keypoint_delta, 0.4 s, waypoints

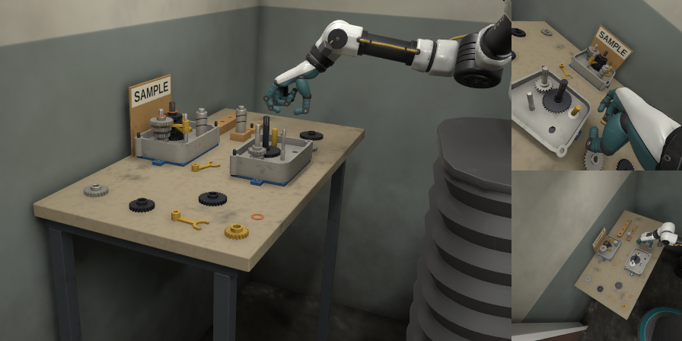R 89 359 1309, -4 99 -12, -97 -1 23, 18, tips 17 24 107, 17 70 108, 6 43 74, -10 40 66, -21 39 60. Base. Camera 1261, 1 36 93, 100 -4 0

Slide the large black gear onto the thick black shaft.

R580551641491499487492500514t500500500i500501500m500500500r500500500l500500500
